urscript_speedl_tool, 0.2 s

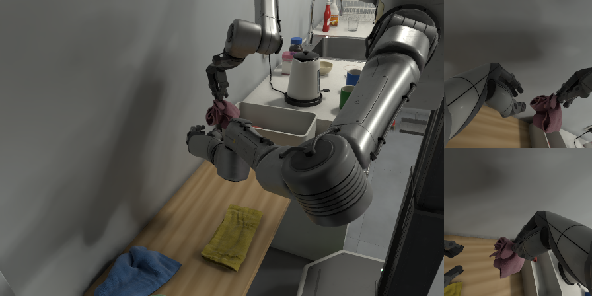R -35 446 993, 0 100 0, -58 0 81, 0, tips 18 46 132, 19 61 136, 5 58 134, -12 54 132. L -71 502 880, 17 24 96, 98 0 -18, 21, tips 16 -32 134, 25 -70 135, 6 -70 135, -11 -70 131. Camera 818, -3 54 84, 100 6 0

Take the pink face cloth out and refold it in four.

speedl(in_tool([0.000, 0.000, 0.000, 0.00, 0.00, 0.00]), a=5) # right
rq_move(255) # right
set_thumb([0.000, 0.000, 0.000]) # right
set_index([0.000, 0.000, 0.000]) # right
set_middle([0.000, 0.000, 0.000]) # right
set_ring([0.000, 0.000, 0.000]) # right
speedl(in_tool([0.003, 0.006, 0.014, 0.00, 0.00, 0.00]), a=5) # left
rq_move(202) # left
set_thumb([0.000, 0.000, 0.000]) # left
set_index([0.000, 0.000, 0.000]) # left
set_middle([0.000, 0.000, 0.000]) # left
set_ring([0.000, 0.000, 0.000]) # left
